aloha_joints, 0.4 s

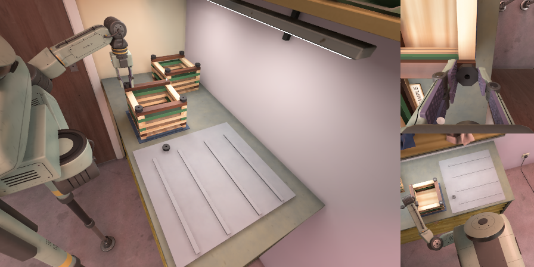R joints -106 109 70 89 -110 -109 102, 489 427 190, 0 0 -100, -100 1 0, 32. Torso joints 618. Base. Camera 357 -448 674, 41 59 -69, 87 -49 10
[-1.854, 1.908, 1.229, 1.546, -1.922, -1.900, 1.773, 0.27, 0.618, 0.000, 0.000, 0.000]

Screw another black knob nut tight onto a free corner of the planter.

[-1.842, 1.880, 1.203, 1.542, -1.895, -1.930, 2.567, 0.19, 0.619, 0.000, 0.000, 0.000]
